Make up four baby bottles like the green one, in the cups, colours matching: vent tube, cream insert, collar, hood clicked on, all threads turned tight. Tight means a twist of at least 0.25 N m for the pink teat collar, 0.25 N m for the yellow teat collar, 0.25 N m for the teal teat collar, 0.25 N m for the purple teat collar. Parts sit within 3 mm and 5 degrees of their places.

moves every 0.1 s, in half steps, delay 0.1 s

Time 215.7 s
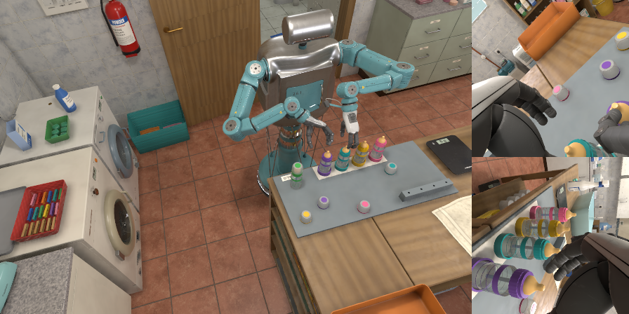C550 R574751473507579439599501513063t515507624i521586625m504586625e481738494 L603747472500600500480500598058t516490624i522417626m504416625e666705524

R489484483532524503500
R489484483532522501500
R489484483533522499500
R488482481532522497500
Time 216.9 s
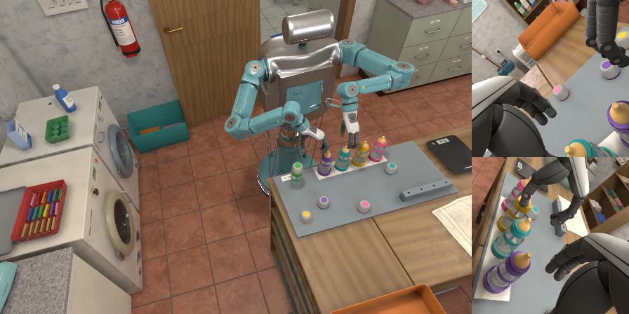C550 R564746463499600500595501469063t515507624i521586625m504586625e483733491 L603747471500600500480500598058t516490624i522417626m504416625e666705524

hold
hold
B501501500
B508506500
B520515501
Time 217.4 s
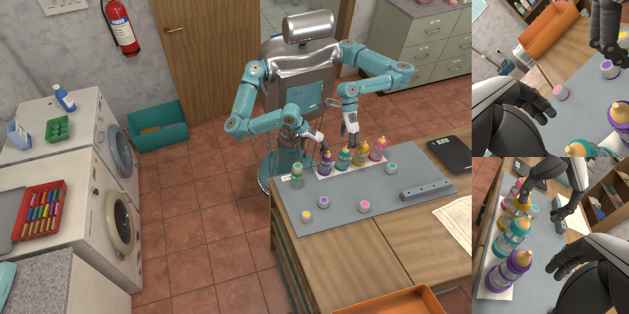C550 R564746462499600500595501469063t515507624i521586625m504586625e484733490 L603746471500600500480500598058t516490624i522417626m504416625e667705523

B530523501
B535527501
B532525501
B523517500
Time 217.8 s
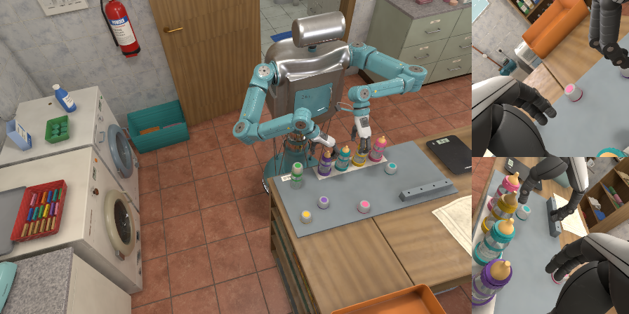C550 R578747452499600500595501469063t515507624i521586625m504586625e498733479 L617747461500600500479500598058t516490624i522417626m504416625e681705512

hold
hold
hold
hold
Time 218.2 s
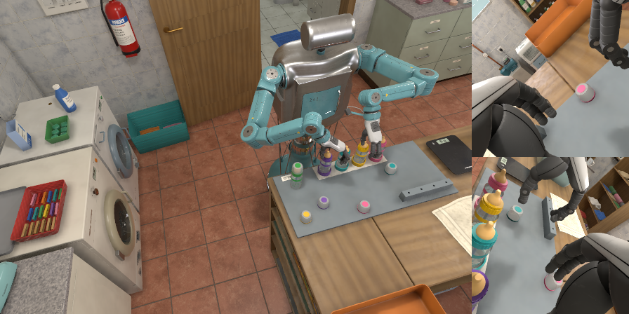C550 R581746449499600500595501469063t515507624i521586625m504586625e500733477 L620746458500600500480500598058t516490624i522417626m504416625e683705510

hold
hold
hold
hold
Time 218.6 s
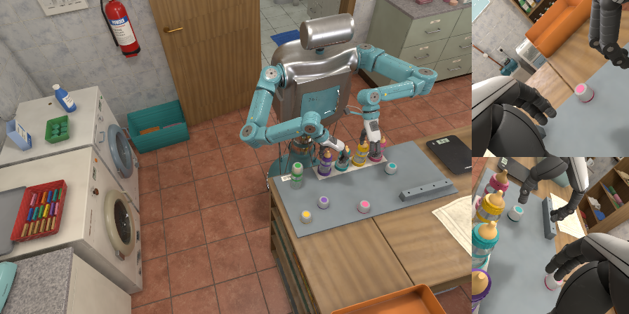C550 R581747449499600500595501469063t515507624i521586625m504586625e500733477 L620746458500600500479500598058t516490624i522417626m504416625e683705510

hold
R496504487500498500500t500502500i500498500m500498500 L497504484500502500500i499499500
R492508473500494500500t500507500i500495500 L495508468500504500500
R488522460500488500500t500502500i500498500 L493520450500508500500
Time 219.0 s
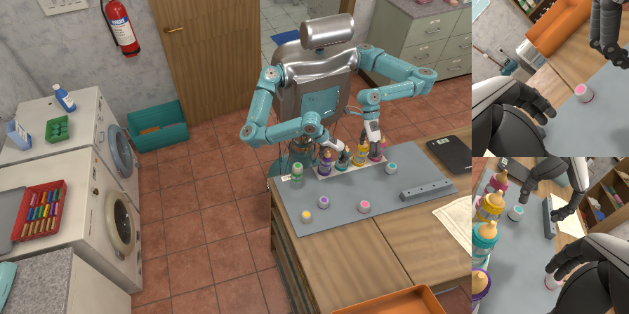C550 R580748446499600500596501471060t515510624i521584625m504585625e500733477 L620747455500600500481500598059t516490624i521417626m504416625e682705510

R485536450500482500500 L493534435500514500500
R483544444500474500500 L492544423500522500500
R483546444500470500500 L490550417498528501500
R485546448500468500500 L489552416498532501500
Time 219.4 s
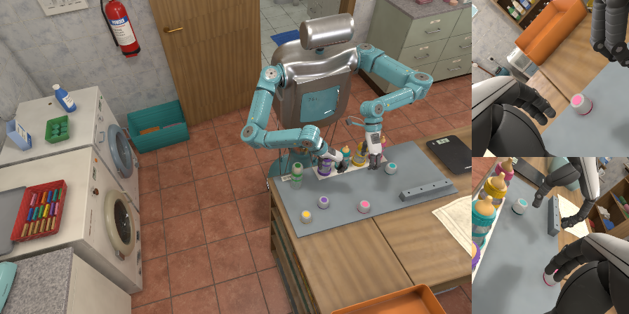C550 R577756435499600500599501488059t515510624i521583625m504584625e503735477 L618756439500600501496499600059t516490624i521416626m504416625e677711507

R486544452498466501500 L490554417498534501500e461526482
R486550454498466501500 L488558418498532501500e451526481
R487558456498468501500 L489558420498530501500
R490562466500474500500 L491558429498522501500
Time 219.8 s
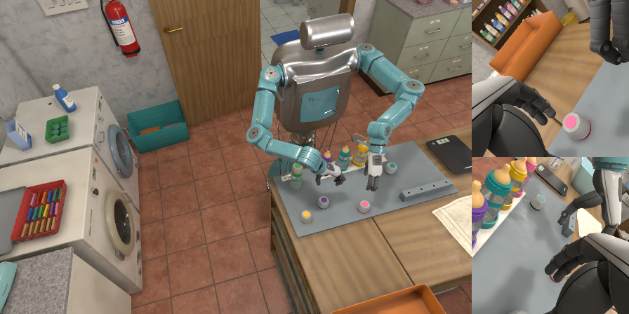C550 R574767425499600500599501513059t515510624i521583625m504584625e511734475 L616768422500600501519499598059t516490624i521416626m504416625e666717502

R493562475500480500500 L494556443498516501500
R495552485498486501500 L495546464498510501500
R498538494498492501500 L496536480498506501500
R499520498498496501500 L498520492
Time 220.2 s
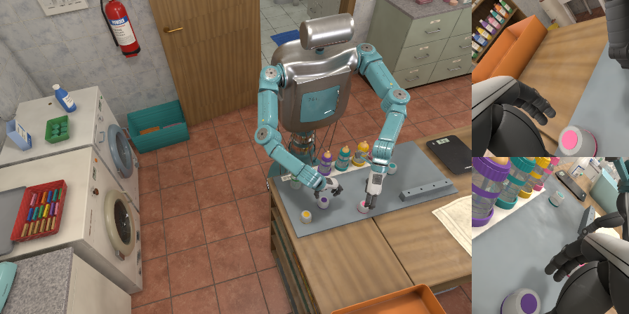C550 R573777421499600500597501523059t515510624i521583625m504584625e518735474 L615777413500600501527499596059t516490624i521416626m504416625e655723500

hold
hold
hold
R501512502
